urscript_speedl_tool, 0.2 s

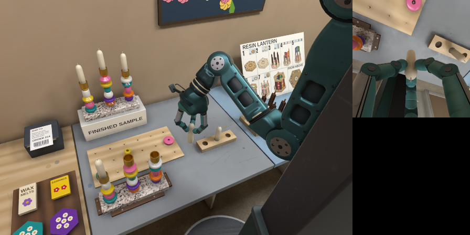R 69 548 542, 1 100 1, 95 -1 31, 15, tips 0 -16 151, 13 8 151, -14 8 151. Base. Camera 730, 2 68 73, 100 -3 0

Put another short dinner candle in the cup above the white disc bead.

speedl(in_tool([-0.088, -0.176, -0.120, 0.00, 0.02, -0.06]), a=5)
rq_move(254)
set_thumb([0.000, 0.000, 0.000])
set_index([0.000, 0.000, 0.000])
set_middle([0.000, 0.000, 0.000])
set_base([0.000, 0.000, 0.00])
